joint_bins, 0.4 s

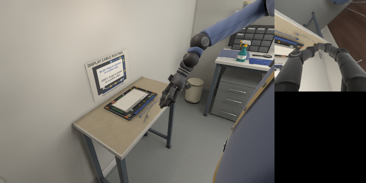R joints 93 72 -120 137 -33 -10 5, 514 -200 1003, 19 57 -80, -75 61 25, 13, tips 0 -18 180, 15 -3 169, -15 40 178. Torso joints 846. Base. Camera 164 330 1468, 61 -59 -52, -72 -70 -5

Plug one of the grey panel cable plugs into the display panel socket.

128 128 128 128 128 128 128 0 128 128 128 128 128 128 128 128 128 128 128 128 128
